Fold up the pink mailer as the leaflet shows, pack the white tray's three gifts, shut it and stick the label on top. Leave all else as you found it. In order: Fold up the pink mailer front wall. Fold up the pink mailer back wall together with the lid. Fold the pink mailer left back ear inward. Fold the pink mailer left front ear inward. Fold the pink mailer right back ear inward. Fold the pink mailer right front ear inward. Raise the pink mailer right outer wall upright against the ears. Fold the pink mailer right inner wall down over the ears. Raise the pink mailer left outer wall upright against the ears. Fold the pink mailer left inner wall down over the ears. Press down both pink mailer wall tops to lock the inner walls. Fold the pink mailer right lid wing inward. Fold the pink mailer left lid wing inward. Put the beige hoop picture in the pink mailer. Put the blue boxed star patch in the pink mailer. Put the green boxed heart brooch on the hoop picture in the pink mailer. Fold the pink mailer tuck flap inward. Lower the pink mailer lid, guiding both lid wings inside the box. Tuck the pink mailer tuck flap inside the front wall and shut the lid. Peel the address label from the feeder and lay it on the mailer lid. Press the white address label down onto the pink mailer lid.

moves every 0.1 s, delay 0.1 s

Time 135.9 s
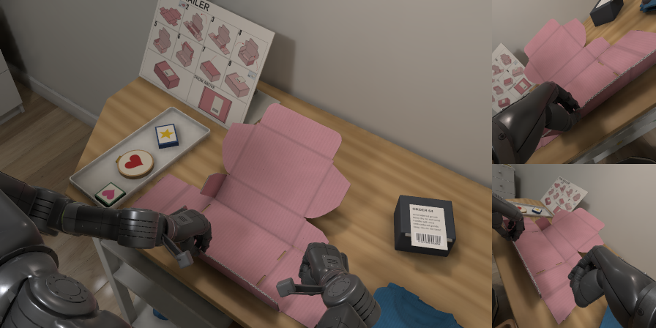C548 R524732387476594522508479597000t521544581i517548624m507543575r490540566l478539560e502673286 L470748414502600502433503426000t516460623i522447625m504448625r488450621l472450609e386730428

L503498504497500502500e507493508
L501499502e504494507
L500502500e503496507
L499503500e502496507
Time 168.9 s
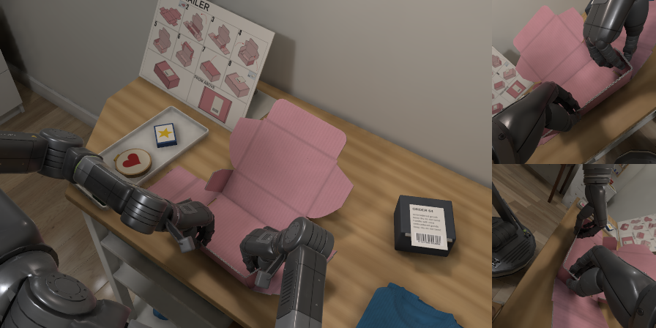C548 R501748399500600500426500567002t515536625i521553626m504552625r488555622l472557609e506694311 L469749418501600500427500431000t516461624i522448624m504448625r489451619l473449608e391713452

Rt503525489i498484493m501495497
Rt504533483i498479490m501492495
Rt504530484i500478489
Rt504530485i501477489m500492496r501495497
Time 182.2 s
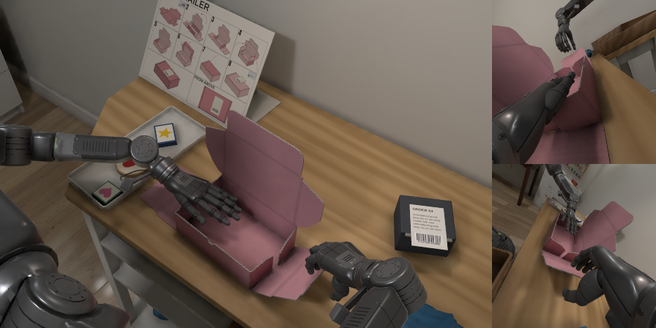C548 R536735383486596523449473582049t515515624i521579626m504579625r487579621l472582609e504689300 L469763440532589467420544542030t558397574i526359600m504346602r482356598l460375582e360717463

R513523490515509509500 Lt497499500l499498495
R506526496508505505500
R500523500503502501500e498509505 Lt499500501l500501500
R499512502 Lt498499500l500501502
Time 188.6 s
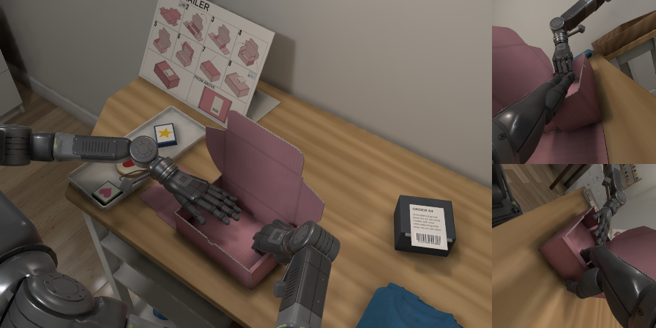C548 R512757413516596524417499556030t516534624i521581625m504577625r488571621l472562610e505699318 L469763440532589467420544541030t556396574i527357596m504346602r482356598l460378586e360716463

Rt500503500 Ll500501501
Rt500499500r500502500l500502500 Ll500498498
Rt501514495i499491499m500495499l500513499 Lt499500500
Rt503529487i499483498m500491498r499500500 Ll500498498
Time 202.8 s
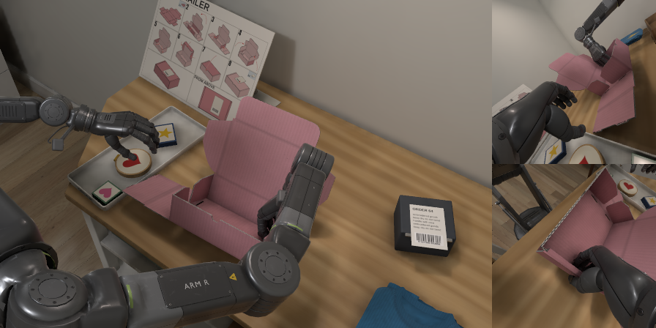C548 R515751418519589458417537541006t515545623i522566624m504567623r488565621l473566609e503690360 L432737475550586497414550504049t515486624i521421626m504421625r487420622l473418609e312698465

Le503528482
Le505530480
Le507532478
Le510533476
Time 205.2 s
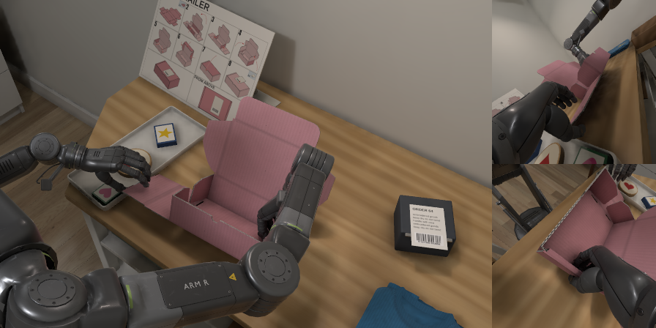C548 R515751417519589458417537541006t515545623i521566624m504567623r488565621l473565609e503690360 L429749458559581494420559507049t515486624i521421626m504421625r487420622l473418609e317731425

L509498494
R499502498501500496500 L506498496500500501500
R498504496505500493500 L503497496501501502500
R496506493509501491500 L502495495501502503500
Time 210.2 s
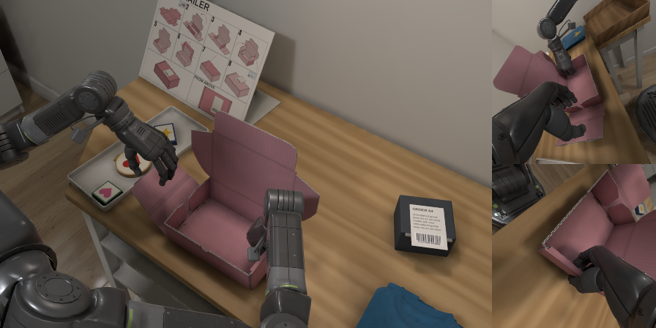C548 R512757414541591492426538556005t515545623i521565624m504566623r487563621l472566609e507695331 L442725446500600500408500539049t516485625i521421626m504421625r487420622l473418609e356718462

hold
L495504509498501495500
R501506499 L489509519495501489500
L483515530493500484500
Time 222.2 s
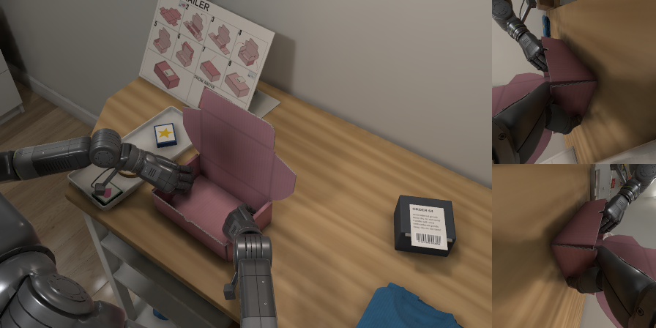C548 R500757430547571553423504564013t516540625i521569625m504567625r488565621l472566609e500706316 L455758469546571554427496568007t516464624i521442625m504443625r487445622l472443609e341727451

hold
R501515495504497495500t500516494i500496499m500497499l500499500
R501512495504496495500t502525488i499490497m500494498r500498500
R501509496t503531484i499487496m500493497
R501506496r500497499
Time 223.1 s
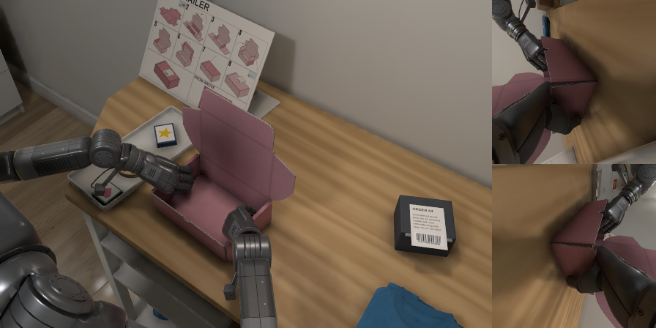C548 R500756430548570553422506563009t517542624i521567625m504565625r488563621l472565609e500706316 L455758469547570554427496568007t515465624i521442625m504443625r487445622l472443609e341727451

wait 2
R501509497
R501511497
R501514497
R501516497r500497499l500501500
R501518497
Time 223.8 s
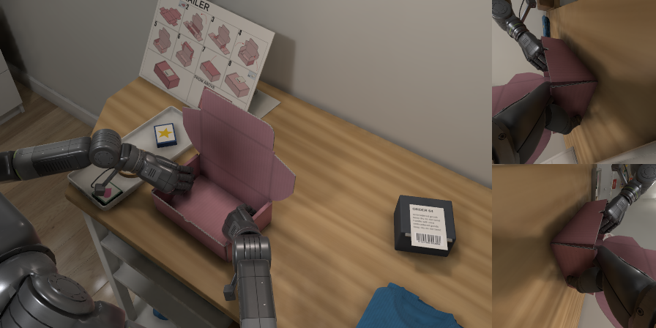C548 R500757430548570553423505563009t517542624i521567625m504565625r488563621l472565609e500706316 L455758469546571554427496568007t515465624i521442625m504443625r487445622l472443609e341727451

R501519497
R501519496
hold
hold
hold
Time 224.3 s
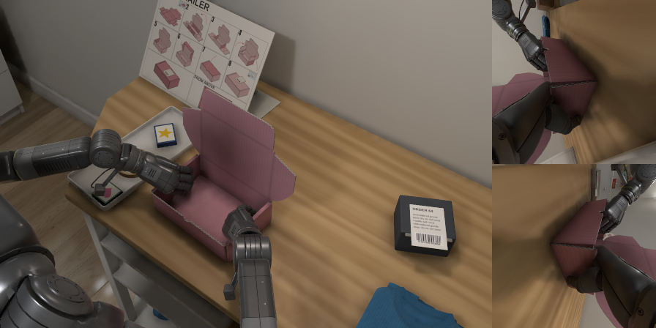C548 R500757430547571553423505563009t517542624i521566625m504565625r488563621l472566609e500706316 L454758469546571554427496568007t515465624i521442625m504443625r487445622l472443609e341727451

R501513497t504538478i499484495m500491497r500496499l500499500
R501507497t504540476i499483494m500491496 L497519502
R501502497t504540475
R501498498i500483494
R501498499
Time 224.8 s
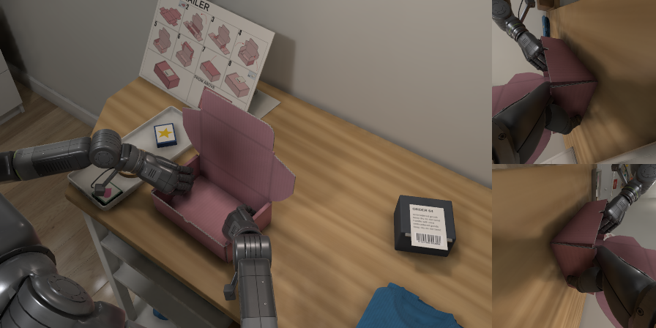C548 R500756429548571552423507563004t518544624i521564624m504563624r487562621l472565609e500706315 L454758468546571554427496568007t515465624i521442625m504443625r487445621l472443609e340727451

Ri499487495r500498500
R500499500
Rt502537476r500499500
Rr501500500
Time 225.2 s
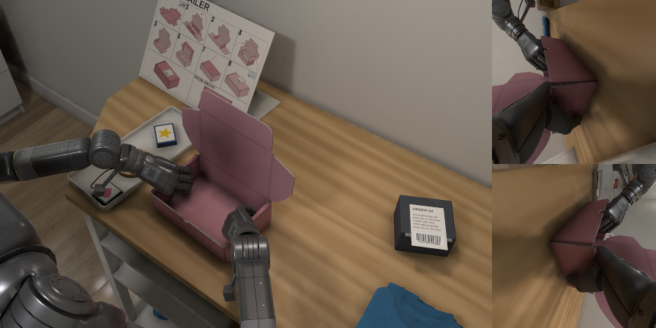C548 R500756429550569553423507563003t519544624i520563624m504562623r488562621l472565609e500706315 L454758468547570554427496568007t515464624i521442625m504443625r487445621l472443609e340727451

hold
Rr500499499
Rr500498499
Rm501494498r500497499
Rr500496499
Rt501537476
R500502501t500532482i500490497m500495499r500498499l500501500
R501506501t499528485i500493498m500497499r500499500
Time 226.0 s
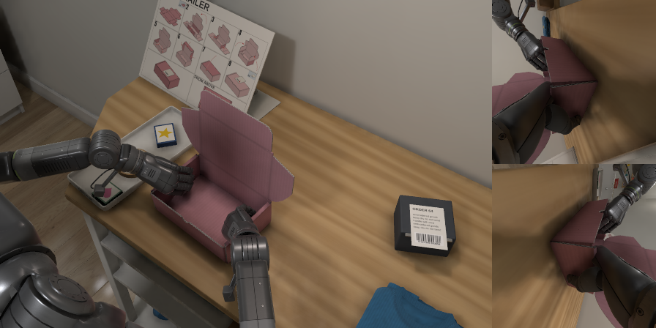C548 R500756429550569553423507563003t519544624i520563624m505562624r488561621l472565609e500706315 L454758468547570554427496568007t515464624i521442625m504443625r487445622l472443609e340727451

R501510500t498525487i500495498
R501513500t497523489i500496499m500498499
R501516500t497521490i500497499m499499500r500500499l500499500
R501518499t499520490m499499499r500502500 Lt500494499m500501500l501501500
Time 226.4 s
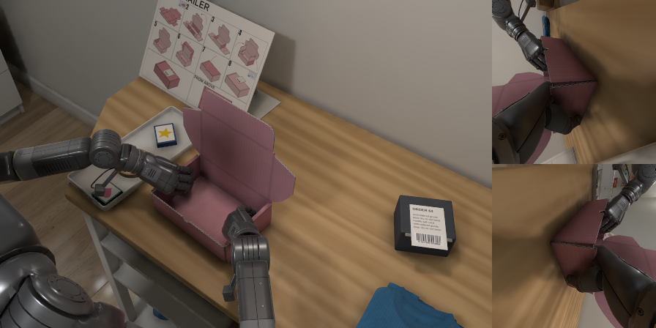C548 R500757429549570552423506564005t518543624i521563624m504563624r487562621l472565609e500706315 L454758468546571554427496568007t515464624i521442625m504443625r487445622l472443609e341727451

R501519499t500520491r500501500
R501520499t500519491i500498499r500499500l500501500
R501520499t499519492m500499500r500499500
hold
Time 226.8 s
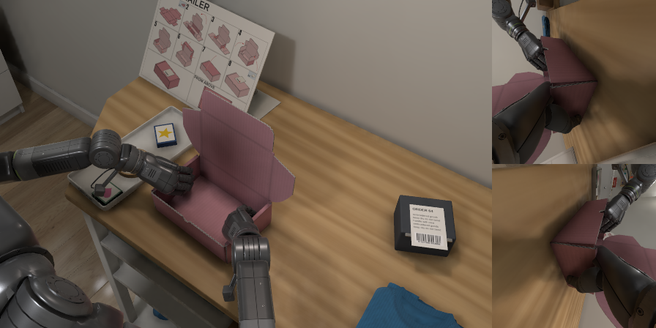C548 R500757430548570552423505564005t518542624i521563623m504562623r487562621l472565609e500706316 L454758468546571554427496568007t515464624i521442625m504443625r487444622l473444609e341727451

Rt500519492
Rt500518492l500499500
hold
Ri500499500
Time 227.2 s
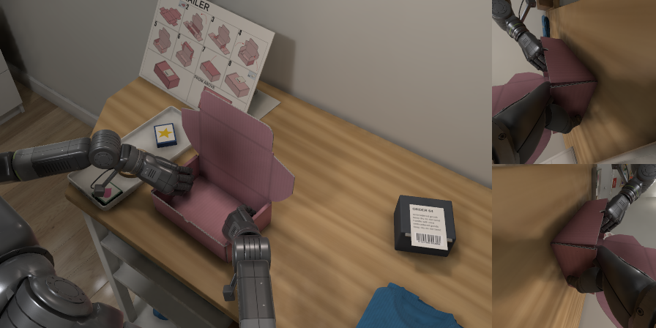C548 R500757430548570552423505564005t517543624i521563623m504563624r487562621l472565609e500706316 L454758468546571554427496568007t515464624i521442625m504443625r487445622l473444609e341727451

hold
Rl500501500
hold
hold
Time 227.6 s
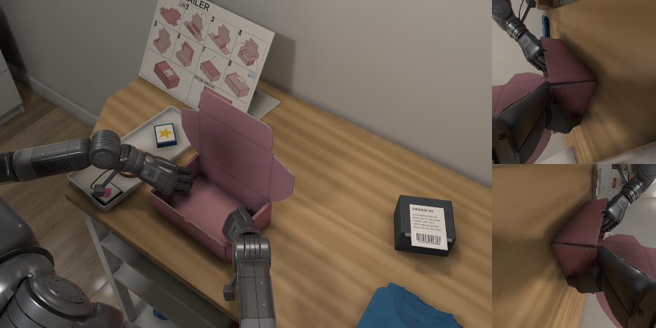C548 R500757430548570552423505564005t517543624i521563624m504563624r487562621l472565609e500706316 L454758468546570554427496568007t515465624i521442625m504443625r487445622l473444609e341727451

hold
Rl500499500
hold
hold
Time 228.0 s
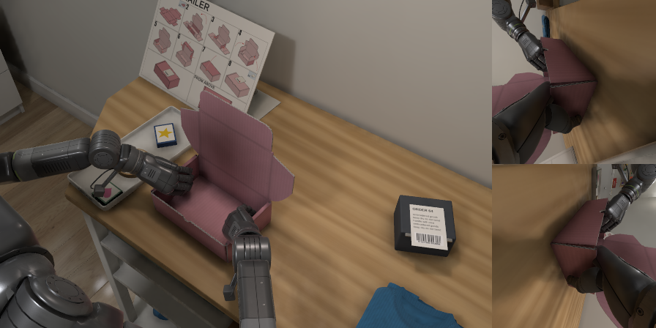C548 R500757430548570552423505564005t517543624i521563624m504563624r487562621l472565609e500706316 L454758468546570554427496568007t515465624i521442625m504443625r487445621l473444609e341727451

R501513497t500513495i500501500m500501500 L498512503t500495499
R501508497t500510496i500502500r500501500l500501500 L498505503504501497500t500496499i500499500
R501501498t499508498i500503501m500502501 L499498503t500497499
R500496497t499506498i500503501 L499493503i500499500
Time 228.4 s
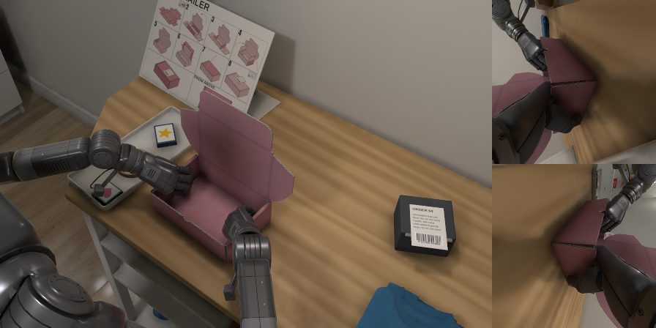C548 R500757430548570552423506563007t517543624i521566624m504564624r487563621l472565609e500706316 L454757469545570555426495567007t516464624i521441625m504443625r487444622l473444609e340727450

R500496498t499505499 L499493502t499498499
Rt499503499i500502501 Lm500502499l500501500
Rt499502499
Ri500501500 L499501501501501499500
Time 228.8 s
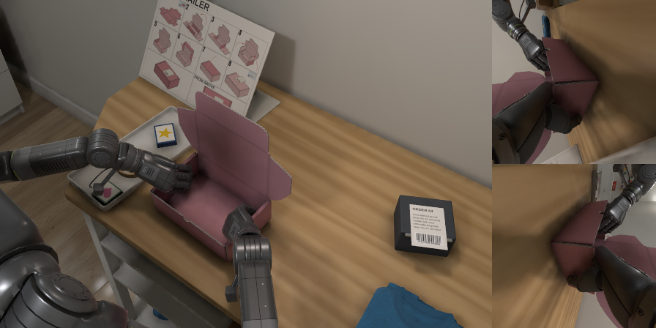C548 R500755430549568555422506562009t516543624i521569625m504566625r487564621l472566609e500705314 L454755469548567556427495568008t516464624i521441625m504443625r487444622l473445609e339727450

R500501499 L499501502m500502500
Rt499502499i500501500m500501500
Lt499498500
R499501500t499499500i500502500m500503500r500503501l500502501 L499501501501499501500t500490497i500504499m500504498
R498501501t499484502i500509501m500510501r500512501l500508501 L500503501502497502500t501479492i499510496m500507496r501503499
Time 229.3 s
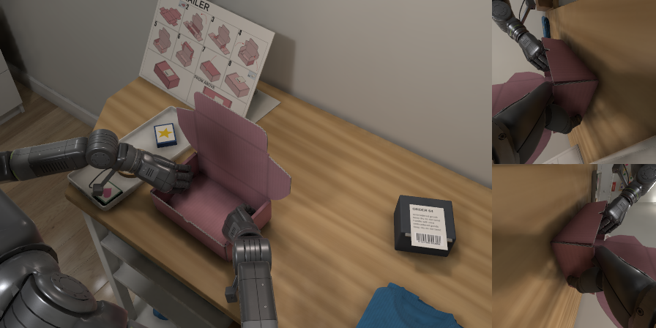C548 R500755430549567556422506562011t516542624i521570625m504567625r487564621l472566609e500705314 L454756469548567557427494568007t516463624i521441625m504443626r487444622l473445609e339727450

R497501502t499469501i500516500m500518500r500517501l499520501 L500505501503495503500t503469485i499516494m501511495r501505498
R496500503t500467500i500516500m500518500r500520500l499521499 L501506500504493504500i499515494m501511495r501506498
R496496503499499501500l501514498 L501507499505492505500t503470485
R497489502496500504500r500508499 L501508498506492505500
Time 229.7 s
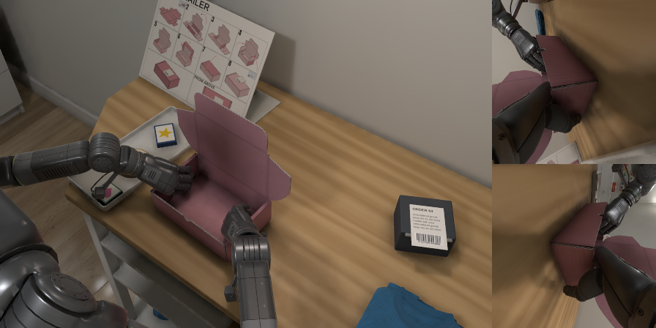C548 R499755431548568556421506561059t515512625i521586626m504585625r487584622l471587610e500706315 L454757469540567563423488562004t516462624i520443624m504444625r488445622l473445609e342730446

R500482502491500508500l501502499 L501508498505493504500
R502476502488500511500 L500509499504494504500
R504473502486500512500 L500510499503495503500
R504471501486500512500
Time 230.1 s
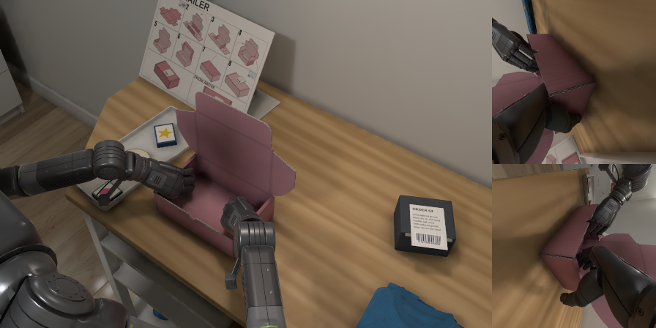C548 R499748431540579547421505561067t515506625i521588626m504588625r487589622l473588610e505700320 L454758469531565569419481555004t516462624i520443624m504444625r488446622l473445609e346732442

R506469500486500513500l499503499 Lt504469484i500515494m500509496
R509470497487501514500
R514474492490502515500
R519481485494503517500
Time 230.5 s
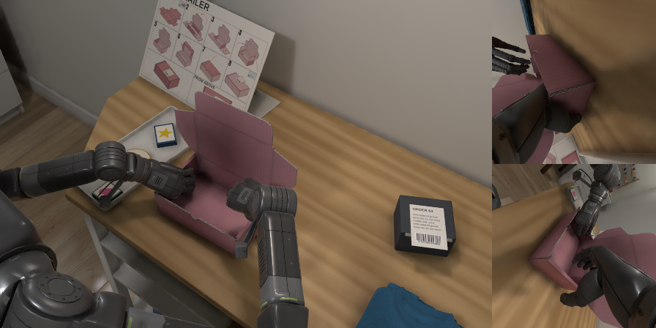C548 R501736429524592530420501560067t515506625i521588626m504588625r487589622l473588610e508693326 L454758469531565570418481554003t516462624i521443624m503444625r488446621l473445609e346733442

R523489479497504518500
R526494476499505518500
R527497475500506518500
R527498475501506517500
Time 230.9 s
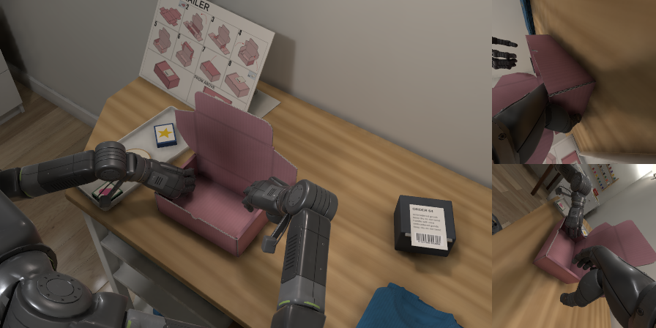C548 R510732419500597526427482566067t515506625i521588626m504588625r487589622l473588610e508692320 L454758469531565570418481554003t516462624i521443624m503444625r488446621l473445609e346733442

R528497476502506517500
R530497479502506518500
R535498490503506517500
R542499507506506514500
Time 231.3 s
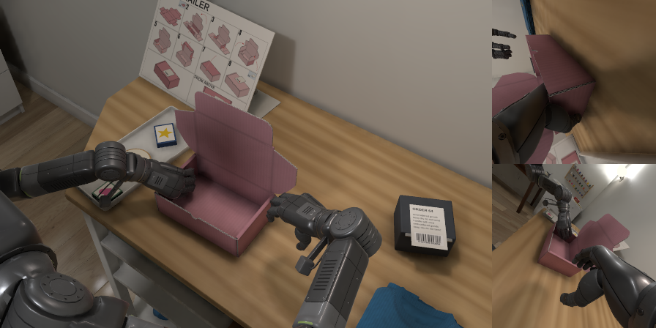C548 R522731411478593530439463571067t515506625i521588626m504588625r487589622l473588610e507694319 L454758469531565570418480554003t516462624i521443624m503444625r488446621l473445609e346733442

R542500523508505510500e503500547
R534502534509505508500e501496557
R524502537508504506500 Le500505490
R512502534506504505500
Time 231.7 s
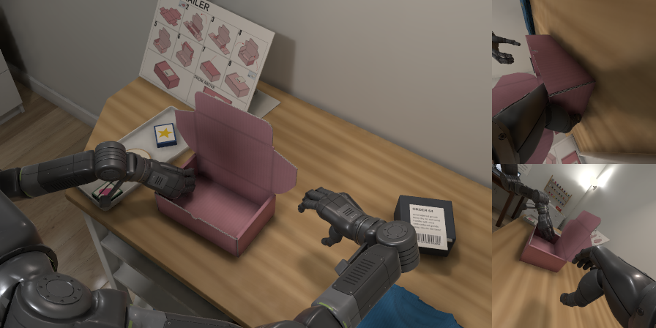C548 R535730422469585543450447569067t515506625i521588626m504588625r487589622l473588610e507693340 L454758469531565570418481554003t516462624i521443624m503444625r488446621l473445609e346733442

R505502527504503503500
R502501514
hold
R501500500
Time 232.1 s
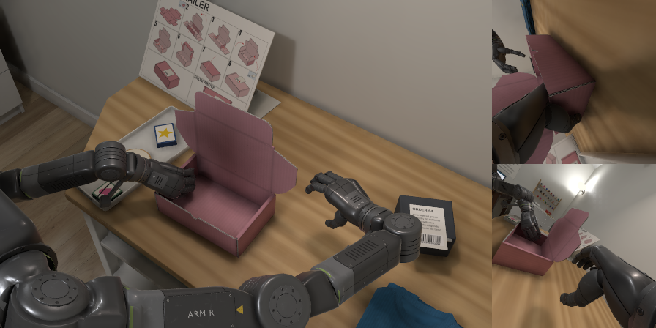C548 R536731429467582547453443568067t515506625i521588626m504588625r487589622l473588610e506691349 L454758469531565570418481554003t516462624i521443624m503444625r488446621l473445609e346733441

hold
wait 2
R501500501
R502500501
hold
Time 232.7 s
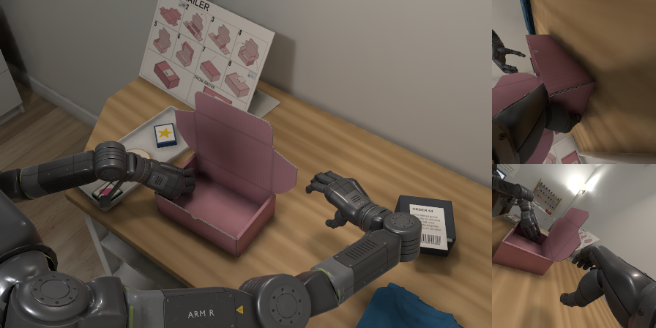C548 R537731429468582547453443568067t515506625i521588626m504588625r487589622l473588610e506691350 L454758469531565570418481554003t516462624i521443624m503444625r488446621l473445609e346733441

hold
hold
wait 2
Re497504503
hold
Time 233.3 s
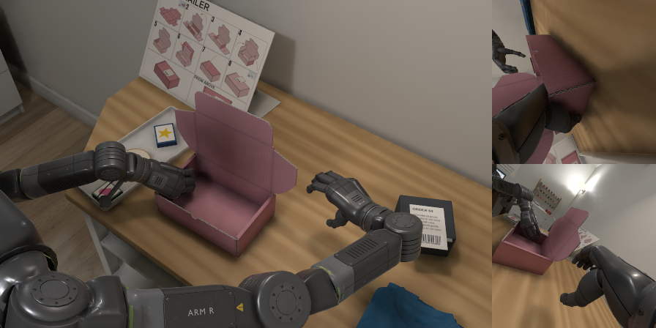C548 R537731429468582547453443568067t515506625i521588626m504588625r487589622l473588610e506691351 L454758469531565570418481554003t516462624i521443624m503444625r488446621l473445609e346733441

hold
hold
hold
R498501506
R494502512501499499500
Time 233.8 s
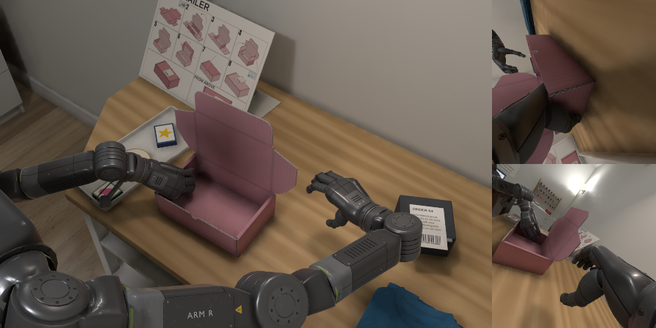C548 R537731429468582547453443568067t515506625i521588626m504588625r487589622l473588610e505692351 L454758469531565570418481554003t516462624i521443624m503444625r488446621l473445609e346733441

R490502518501498498500
R488502521500498498500
R487502523500498498500
R487503521500498498500
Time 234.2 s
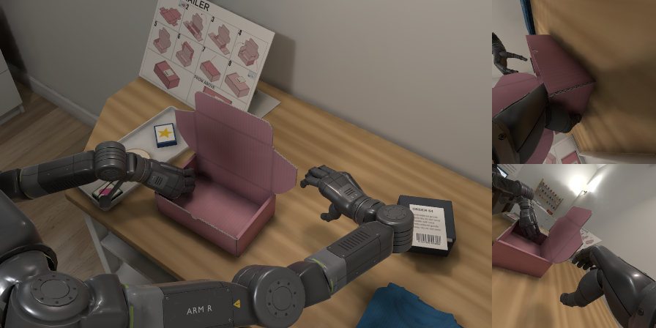C548 R532732437468583546450444566067t515506625i521588626m504588625r487589622l473588610e503692356 L454758469531565570418481554003t516462624i521443624m503444625r488446621l473445609e346733441

R488502508500497501500
R488501493500496504500
R488501482
R485500480500501501500
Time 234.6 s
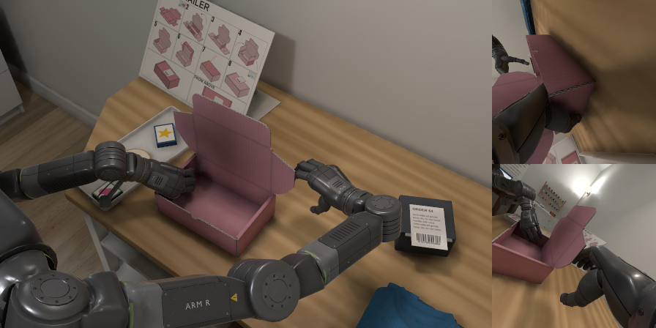C548 R527733437464582545449443564067t515506625i521588626m504588625r487589622l473588610e503696353 L454758469531565570418481554003t516462624i521443624m503444625r488446621l473445609e346733441

R481500482500504500500e495531451
R477499487501506500500e493527455
R474499491501509500500
R472499495500512501500
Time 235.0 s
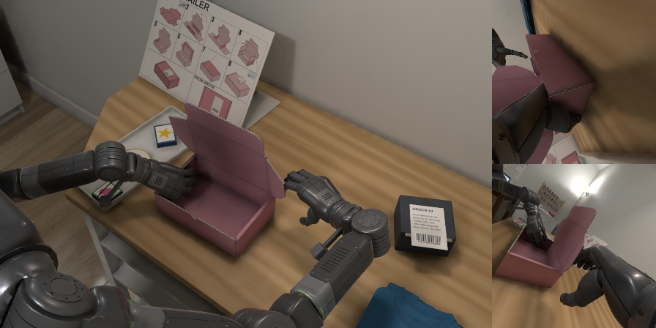C548 R520733431468582547453443567066t515506625i520586626m504588625r487589622l473588610e501707334 L454758469531565569418481554003t516462624i521443624m503444625r488446621l473445609e346733441

R471499498500515501500i502503500
R471499503500516500500i502504500
R473499507501516500500
R474500511501517500500i502505499
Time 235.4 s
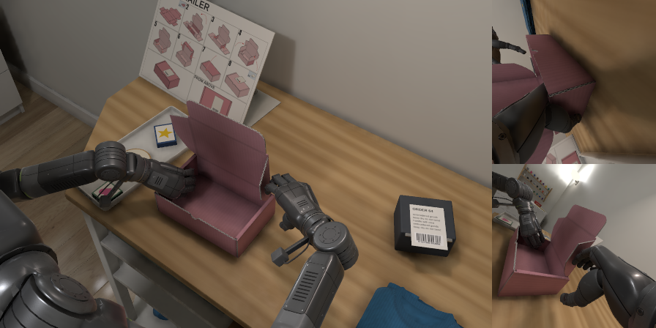C548 R510733430479582552469443576066t515506625i520586626m504588625r487589622l473588610e496711318 L454758469531565570418481554003t516462624i521443624m503444625r488446621l473445609e346733441

R478500514500517500500i502504499
R480500516500517500500
R486500515500514500500i502503500
R491500512501510500500i501503500e502497500
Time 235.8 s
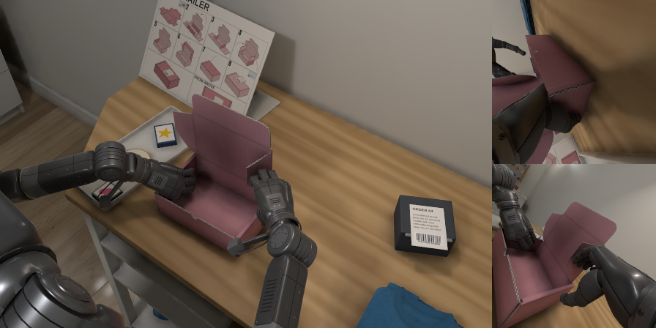C548 R501733436493582556489443582067t515506625i522588625m504588625r487589622l473588609e496711314 L454758469530565570418480554003t516462624i521443624m503444625r488446621l473445609e346733441

R500499504501502500500e505493499
R507500495500494500500e506492498
R516501489499488500500
R520501488499484500500i499501501
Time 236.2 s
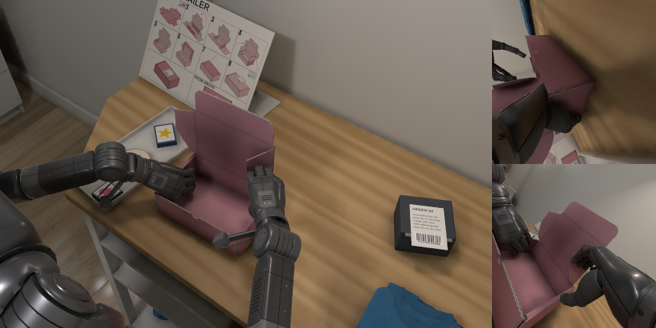C548 R503733434490582556486443581068t515506625i523590625m504588625r487589622l473588609e498709313 L454758469530565570418480553003t516462624i521443624m503444625r488446621l473445609e347733441

R525499490500483500500
R529499491501483500500
R529498488501484500500i499500500
R524497483500487500500i499499500
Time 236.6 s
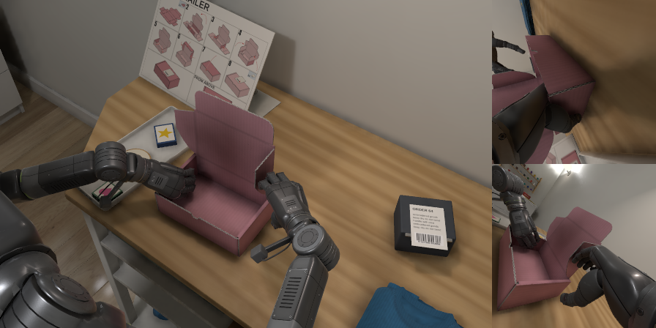C548 R512733430479582554469442576068t515506625i522590626m504588625r487589622l473588609e499709320 L454758469530565570418480554003t516462624i521443624m503444625r488446621l473445609e347733441

R515496481499492500500i500498500
R507497482
R502498489
hold
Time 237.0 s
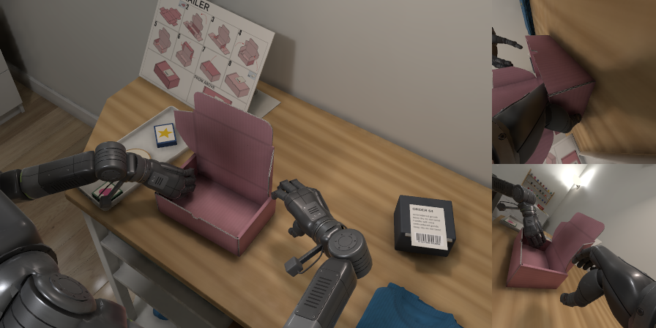C548 R517731423473582551462442572068t515505625i521588626m504588625r487589622l473588609e500707319 L454758469530565570418480554003t516462624i521443624m503445625r488446621l473445609e347733441

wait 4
R500500502
hold
hold
hold
R495499495497502499500 Lt502483493i500508497m501504498r500502499
